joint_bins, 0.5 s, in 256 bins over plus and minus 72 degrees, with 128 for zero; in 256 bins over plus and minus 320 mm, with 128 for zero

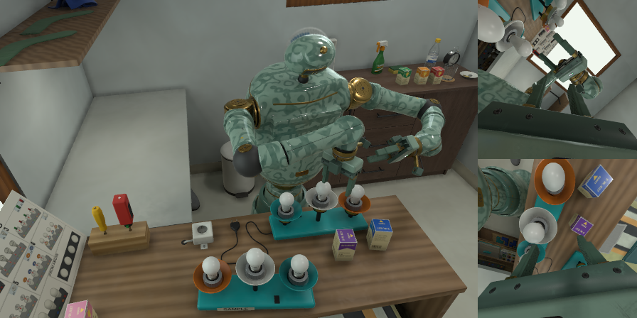R joints 105 18 -78 104 -128 128 107, 426 -31 246, 0 -1 -100, 91 42 -1, 75. L joints 56 69 -50 125 -33 46 28, 399 117 304, 2 -100 0, 50 1 87, 42. Torso joints 279. Base. Camera 1064 -539 949, -76 22 -61, 31 95 -3

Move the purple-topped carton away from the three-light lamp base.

121 122 109 98 133 99 51 174 128 128 128 128 128 128 128 97 128 128 128 128
